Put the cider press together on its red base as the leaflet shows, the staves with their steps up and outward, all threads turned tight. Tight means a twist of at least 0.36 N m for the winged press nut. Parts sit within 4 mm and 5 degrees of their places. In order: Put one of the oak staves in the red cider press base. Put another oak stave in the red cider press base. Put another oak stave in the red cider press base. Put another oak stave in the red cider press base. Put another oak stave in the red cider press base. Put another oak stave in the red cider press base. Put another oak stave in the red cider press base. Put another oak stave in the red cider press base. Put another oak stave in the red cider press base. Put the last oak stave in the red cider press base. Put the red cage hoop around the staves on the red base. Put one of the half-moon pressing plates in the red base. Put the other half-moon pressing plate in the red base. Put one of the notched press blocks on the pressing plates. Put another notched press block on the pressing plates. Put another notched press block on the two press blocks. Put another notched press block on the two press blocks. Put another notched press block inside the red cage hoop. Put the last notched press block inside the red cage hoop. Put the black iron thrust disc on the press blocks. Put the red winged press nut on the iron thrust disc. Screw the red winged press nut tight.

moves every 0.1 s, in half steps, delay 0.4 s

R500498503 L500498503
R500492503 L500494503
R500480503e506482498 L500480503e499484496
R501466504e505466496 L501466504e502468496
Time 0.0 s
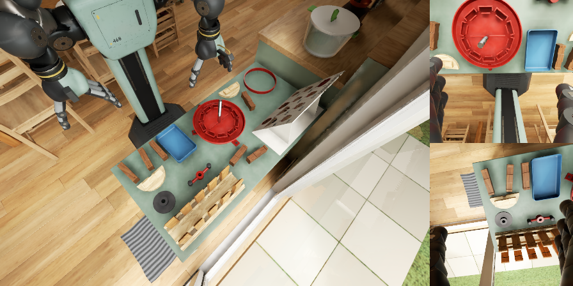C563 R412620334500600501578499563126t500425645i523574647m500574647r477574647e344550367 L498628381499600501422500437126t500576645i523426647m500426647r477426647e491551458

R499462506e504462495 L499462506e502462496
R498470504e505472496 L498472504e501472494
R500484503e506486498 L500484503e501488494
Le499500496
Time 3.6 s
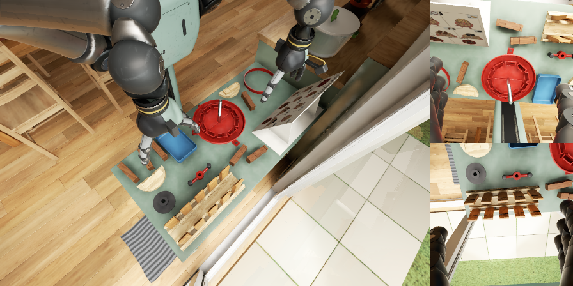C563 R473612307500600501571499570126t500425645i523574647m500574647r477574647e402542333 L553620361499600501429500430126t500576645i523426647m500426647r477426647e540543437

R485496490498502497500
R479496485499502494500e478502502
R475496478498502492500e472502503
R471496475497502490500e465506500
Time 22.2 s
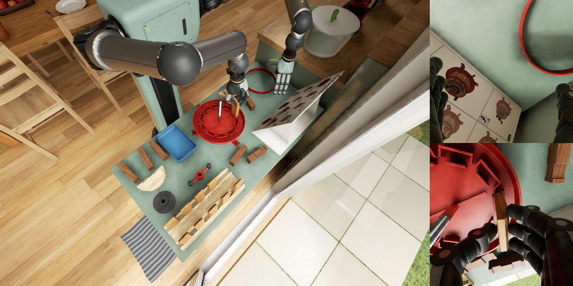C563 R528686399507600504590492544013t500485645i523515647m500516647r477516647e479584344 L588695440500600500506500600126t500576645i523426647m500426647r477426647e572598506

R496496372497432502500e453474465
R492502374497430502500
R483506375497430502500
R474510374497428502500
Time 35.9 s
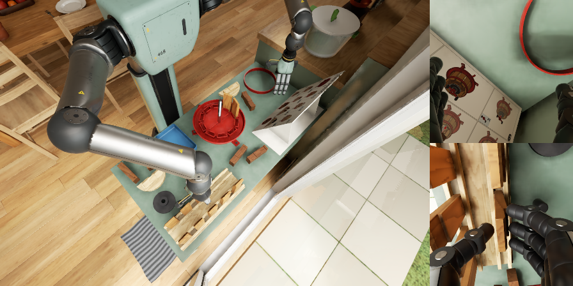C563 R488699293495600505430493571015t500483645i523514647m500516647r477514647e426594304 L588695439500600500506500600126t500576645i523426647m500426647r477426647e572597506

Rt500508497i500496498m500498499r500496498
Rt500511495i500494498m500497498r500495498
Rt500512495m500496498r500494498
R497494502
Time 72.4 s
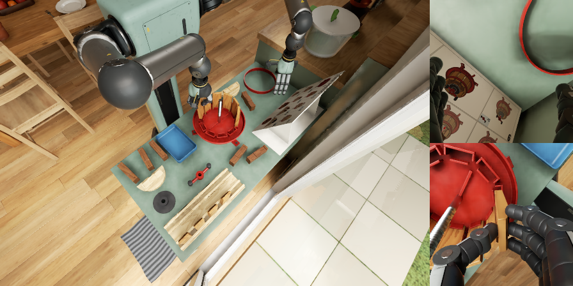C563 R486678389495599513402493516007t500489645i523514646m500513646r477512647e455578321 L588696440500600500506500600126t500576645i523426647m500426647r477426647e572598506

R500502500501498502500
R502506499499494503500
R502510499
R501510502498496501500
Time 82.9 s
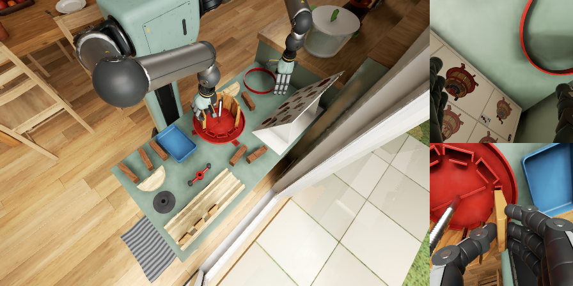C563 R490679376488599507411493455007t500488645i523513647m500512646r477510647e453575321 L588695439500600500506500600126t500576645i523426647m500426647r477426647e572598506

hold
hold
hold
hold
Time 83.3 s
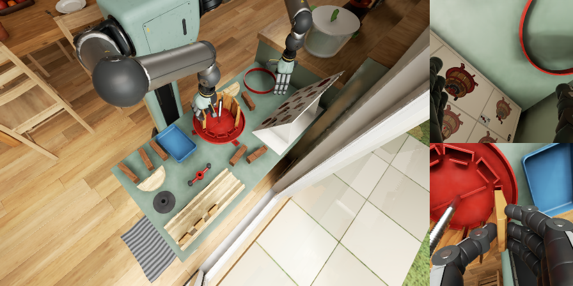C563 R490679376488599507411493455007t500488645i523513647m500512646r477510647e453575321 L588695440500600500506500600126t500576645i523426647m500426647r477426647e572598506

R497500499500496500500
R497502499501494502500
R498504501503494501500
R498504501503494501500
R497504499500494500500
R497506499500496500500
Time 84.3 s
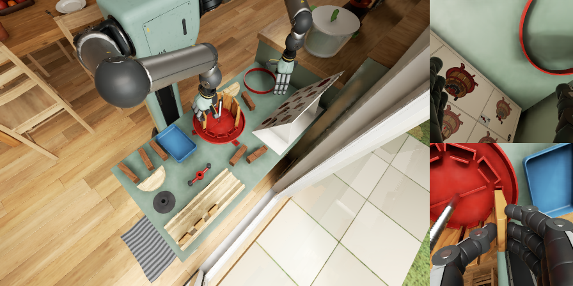C563 R490680376487599508414492450007t500488645i523513647m500512646r477510647e454576321 L588695440500600500506500600126t500576645i523426647m500426647r477426647e572598506

R497502502496500498500
R494500506493500497500
R495500508493500497500
R495500508493500497500
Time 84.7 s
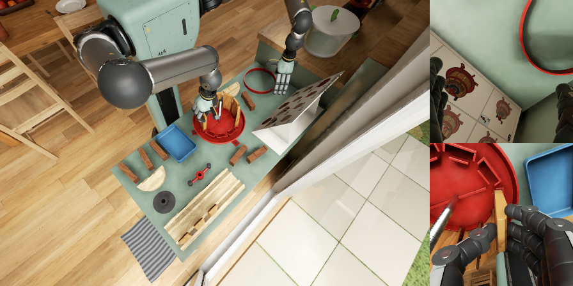C563 R491682376486599508414492449007t500488645i523513647m500512646r477510647e455577321 L588695440500600500506500600126t500576645i523426647m500426647r477426647e572598506

R494500506493500497500
R492502507493500497500
R492502507495500496500
R494504506496500498500
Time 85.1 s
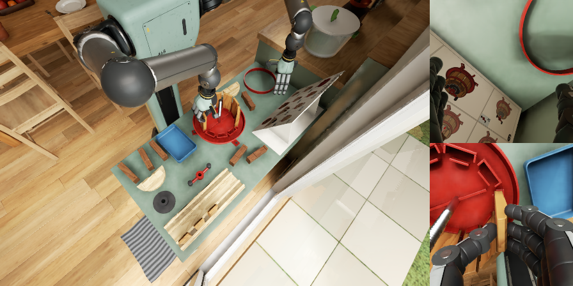C563 R490682377488599504414492450007t500488645i523513647m500512646r477510647e457577322 L588695440500600500506500600126t500576645i523426647m500426647r477426647e572598506

R495506508496500498500
R495508508496500498500
R496508505
R496508500
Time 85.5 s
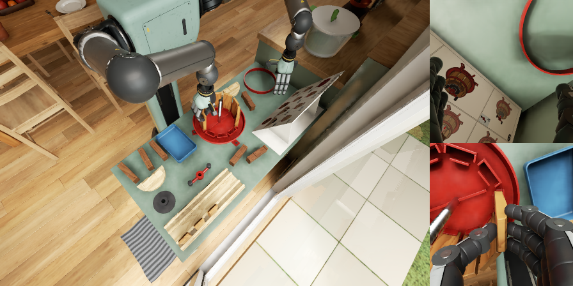C563 R490683378491600500414492450007t500488645i523513647m500512646r477510647e459576324 L588695440500600500506500600126t500576645i523426647m500426647r477426647e572598506

R497508499
R497510499
R496510500
R497506502
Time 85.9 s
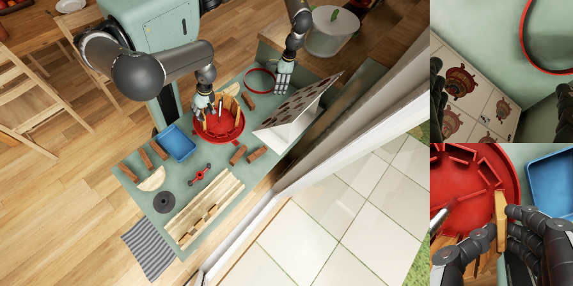C563 R489685379492600497414492450007t500488645i523513647m500512646r477510647e461577326 L588695440500600500506500600126t500576645i523426647m500426647r477426647e572598506

R497498499
Rt500508497i500494498m500495498
hold
hold
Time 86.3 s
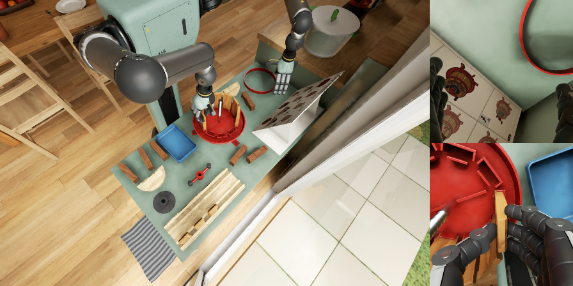C563 R489687379492600498414492450007t500488645i523513647m500512646r477510647e462579326 L588695440500600500506500600126t500576645i523426647m500426647r477426647e572598506

hold
hold
Rt500505498i500497499m500497499r500497499
Rt500501500i500499500m500499500r500499500
R496496500t500499500i500501500m500501500r500501500
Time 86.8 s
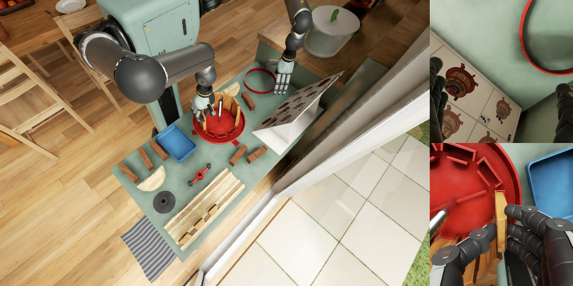C563 R489687379492600498414492450007t500487645i523513647m500512646r477510647e462579326 L588695440500600500506500600126t500576645i523426647m500426647r477426647e572598506

hold
Rt500499500i500501500m500501500r500501500
R498496501i500501500m500501500r500501500
R498480501t500496500i500504500m500504500r500504500
R499462494499502498500t500492500i500507500m500508500r500509500
R501458462499514498500t500490499i500510500m500511500r500511499
R504466428500528500500i500507500m500508500
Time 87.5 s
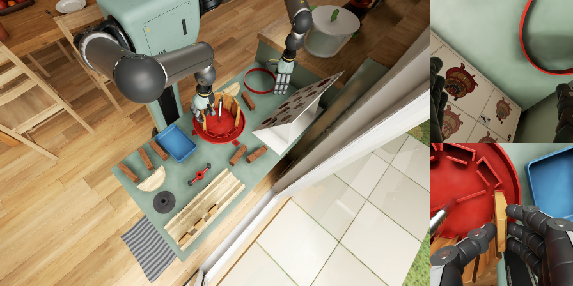C563 R489686379492600498414492450010t500486646i523514647m500513646r477512647e461578326 L588695440500600500506500600126t500576645i523426647m500426647r477426647e572598506

R508486400499536498500m500504500
R510502387499542498500i500501500
R510510384499542498500e445514466
R511510386499542498500
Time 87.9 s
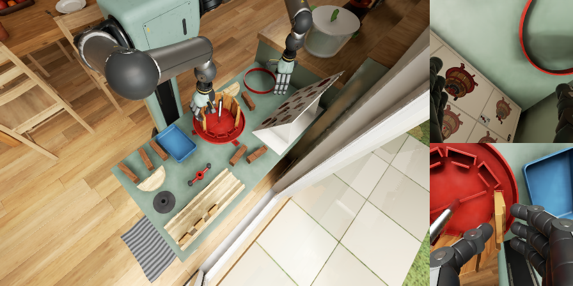C563 R490680376492600497411492454023t500479645i523521647m500520647r477519647e457574324 L588695440500600500506500600126t500576645i523426647m500426647r477426647e572598506

R511510386499544498500
R507510384497544499500
R507510384497544499500
R509510385499542498500
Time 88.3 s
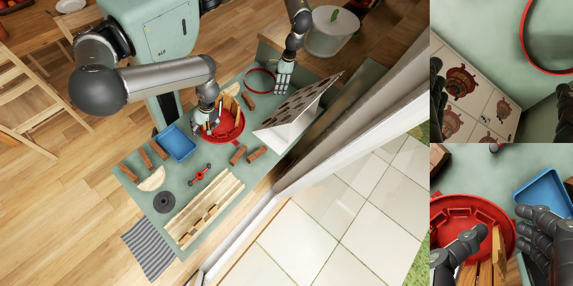C563 R492680352493600500402493482032t500475645i523524647m500524647r477524646e442576315 L588695439500600500506500600126t500576645i523426647m500426647r477426647e572598506

R510512384499542498500e493516492
R510510384497544499500
R511508386497544499500
R510510387499542498500
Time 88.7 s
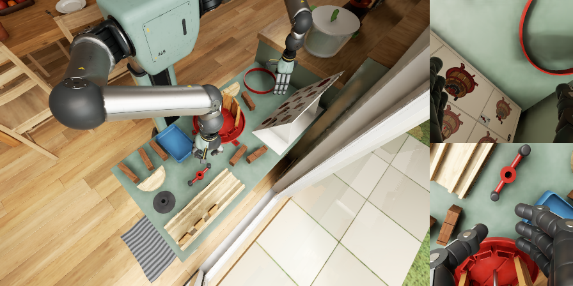C563 R495682327493600501401493516032t500475645i523524647m500524647r477524646e434580310 L588695440500600500506500600126t500576645i523426647m500426647r477426647e571598506

R510512392499540498500
R509510399498538501500
R505514427498528501500
R502520457499518498500
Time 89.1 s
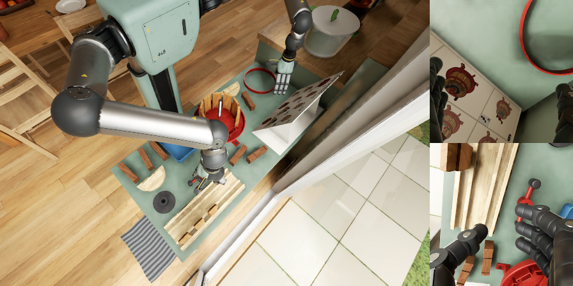C563 R498685302494600503412493547032t500475645i523524647m500524647r477524646e434584308 L588695440500600500506500600126t500576645i523426647m500426647r477426647e571598506

R499514482
hold
hold
hold
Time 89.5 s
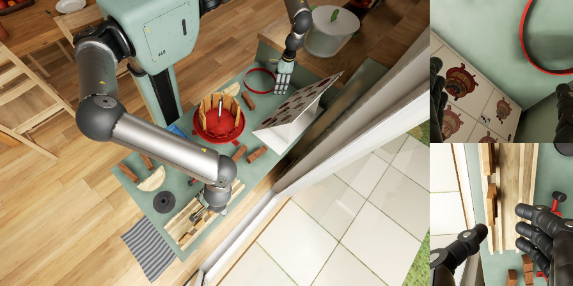C563 R501688280495600505428493569032t500475645i523524647m500524647r477524646e441591309 L588695439500600500506500600126t500576645i523426647m500426647r477426647e571598506

hold
hold
R498518501t500503500i500496500m500497500r500497500
R499536503t500504500i500494500m500495500r500495500
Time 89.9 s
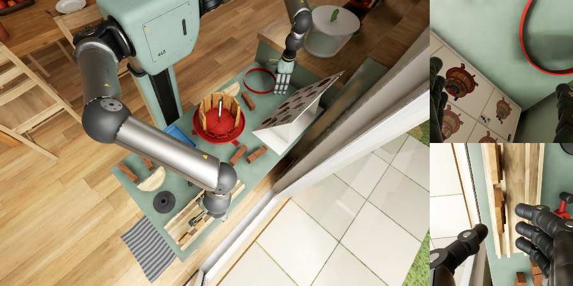C563 R501690278495600505431493572032t500475645i523524647m500524647r477524646e442593309 L587695440500600500506500600126t500576645i523426647m500426647r477426647e571598507

R499544503t500504500
R500538500500500500500t500504500i500494499m500495500r500495500
R498524501t500504500i500494499m500495500r500495500
Rt500504500i500495500m500495500r500495500
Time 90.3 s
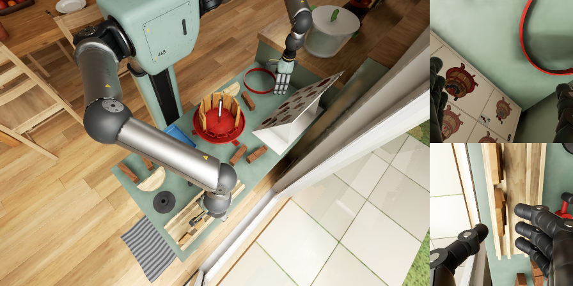C563 R501692278495600505431493572029t500476645i523522647m500523647r477522646e443594309 L588695440500600500506500600126t500576645i523426647m500426647r477426647e571598506

Rt500504500i500496500m500495500r500495500
Rt500504500i500496500m500495500r500495500
Rt500504500i500495500m500495500r500495500
Rt500504500i500495500m500495500r500495500
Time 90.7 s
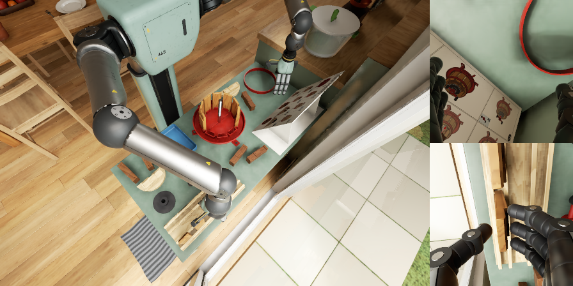C563 R502699278495600505431493572019t500481645i523515646m500517647r477516646e445598309 L588695440500600500506500600126t500576645i523426647m500426647r477426647e571598506

Rt500499500i500495500m500495500r500495500
Rt500501500i500499500m500499500r500499500
Rt500504498i500499499m500499499r500499499
Rt500509497i500498499m500499499r500498499
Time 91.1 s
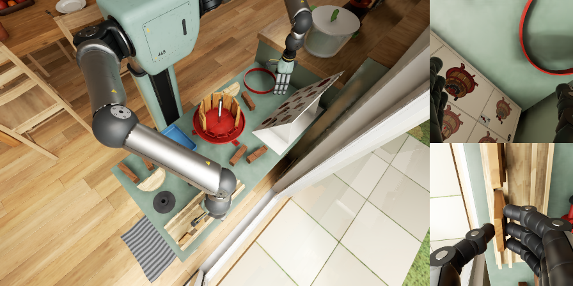C563 R502699278495600505431493572009t500484645i523511647m500511647r477511647e444598309 L588695440500600500506500600126t500576645i523426647m500426647r477426647e571598507

Rt500510496i500496498m500497498r500496498
Rt500509497m500496498
R496494500
R496476500
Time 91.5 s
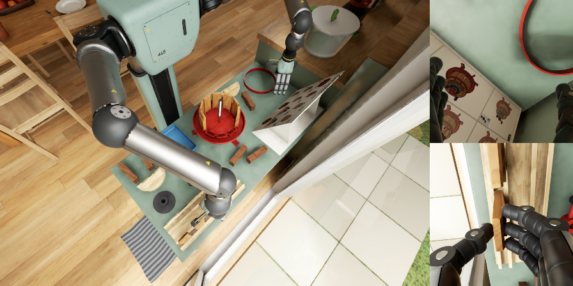C563 R502699278495600505431493572008t500484645i523510647m500510647r477510647e444598309 L588695440500600500506500600126t500576645i523426647m500426647r477426647e571598506

R498454508500496500500
R497444541500476500500
R497446576500454500500e480446502
R499458603503440501500e485448506
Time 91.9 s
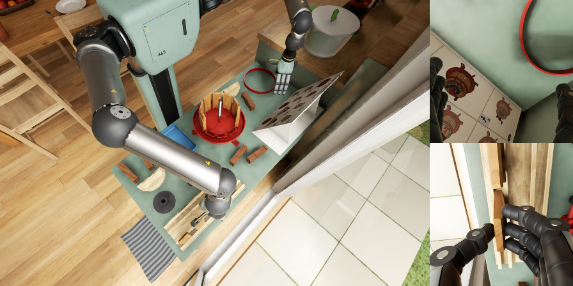C563 R501698278495600505431493572007t500485645i523510647m500510646r477510647e444598309 L588695440500600500506500600126t500576645i523426647m500426647r477426647e571598506

R499472615504432502500
R498480618504430502500
R500478621504428502500
R498478618504430502500
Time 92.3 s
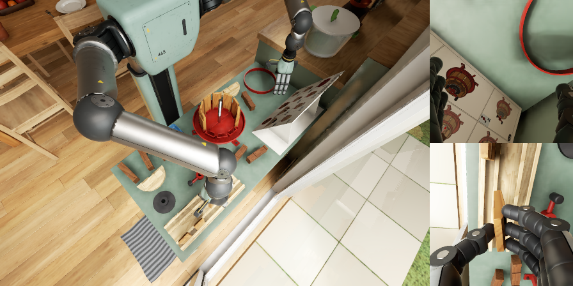C563 R502687290494600504415493553007t500485645i523510647m500510646r477510647e440589309 L587695440500600500506500600126t500576645i523426647m500426647r477426647e571598506

R497478620505428501500
R497478620507428503500
R498478618507430503500e539468535
R497478620507430503500
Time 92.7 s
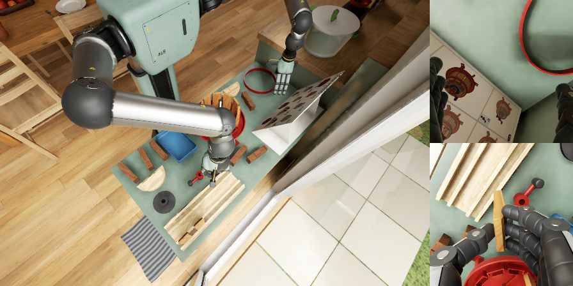C563 R502683315491600502400491502007t500485645i523510647m500510646r477510647e439581311 L588695440500600500506500600126t500576645i523426647m500426647r477426647e572598506

R497478620508428505500
R497480616508430505500
R498486606509438504500
R497506574507456503500
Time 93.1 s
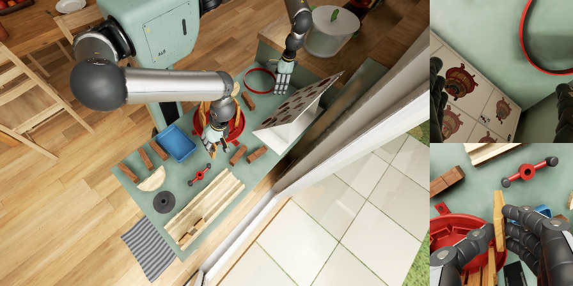C563 R501678342489599500414490449007t500485645i523510647m500510646r477510647e445574317 L588696440500600500506500600126t500576645i523426647m500426647r477426647e572598506

R498524536503478501500
R497520511
hold
R497500499502500499500
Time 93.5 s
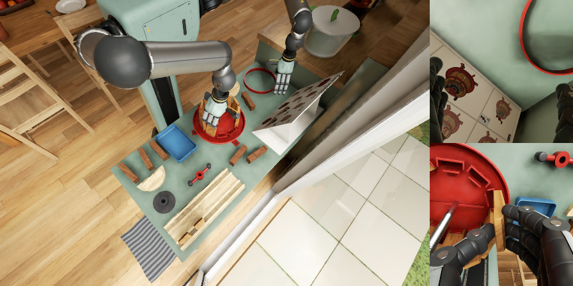C563 R501675366486599499449492414007t500485645i523510647m500510646r477510647e456569327 L588695440500600500506500600126t500576645i523426647m500426647r477426647e572598506

hold
hold
hold
R498502497503500501500
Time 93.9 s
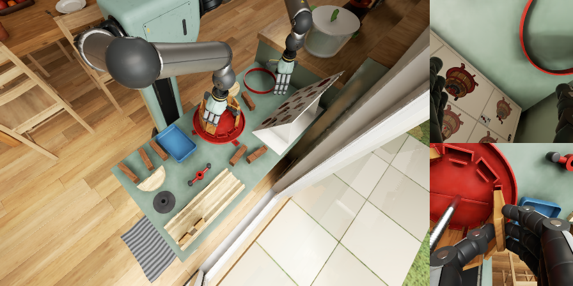C563 R501679368486599499454492411007t500485645i523510647m500510646r477510647e460570329 L588695439500600500506500600126t500576645i523426647m500426647r477426647e572598506

R499506494
R498508497
R497508499502500499500
R500508500
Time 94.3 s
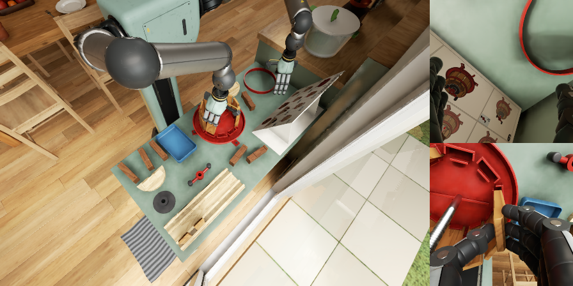C563 R501679368486599499455493411007t500485645i523510647m500510646r477510647e460571329 L588695440500600500506500600126t500576645i523426647m500426647r477426647e572598506

R499508498
R499506498499500498500
R497502499498500497500
R492500502497500495500
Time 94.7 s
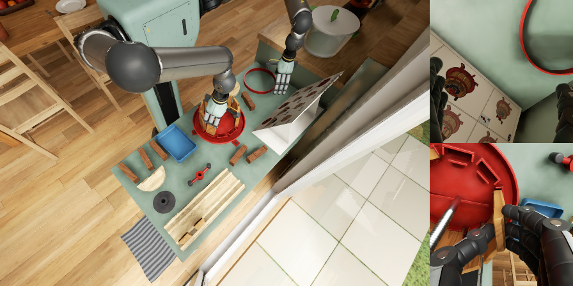C563 R501681368486599501455494411007t500485645i523510647m500510646r477510647e460572328 L588695440500600500506500600126t500576645i523426647m500426647r477426647e572598506

R490500503496500493500
R490500503496500493500
R491500505498500492500
R491502505499500494500
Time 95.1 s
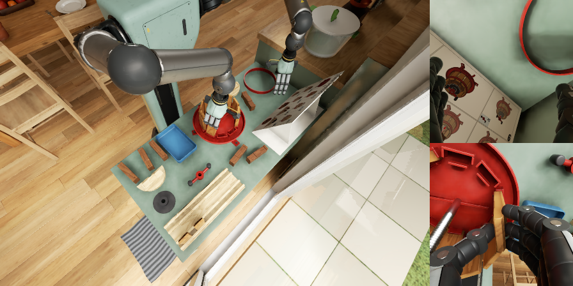C563 R502682367487599500455494411007t500485645i523510647m500510646r477510646e460573327 L588695440500600500506500600126t500576645i523426647m500426647r477426647e572598506

R490504503497500495500
R490504503497500495500
R490506503497500495500
R492508502
